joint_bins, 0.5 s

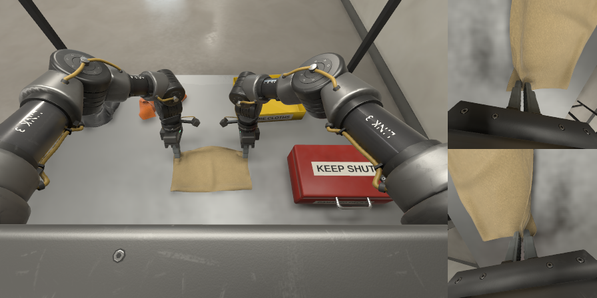R joints 76 -5 -129 51 -62 30 61, 487 -82 24, -37 0 -93, 93 1 -37, 8. L joints 76 9 -125 60 -64 23 55, 487 182 23, -37 -1 -93, -93 -1 37, 7. Torso joints 855. Base. Head 0 61. Camera 116 0 732, 48 0 -87, 0 -100 0

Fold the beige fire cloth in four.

129 127 127 125 127 131 127 66 129 127 128 126 127 130 127 65 128 128 128 128 128 128
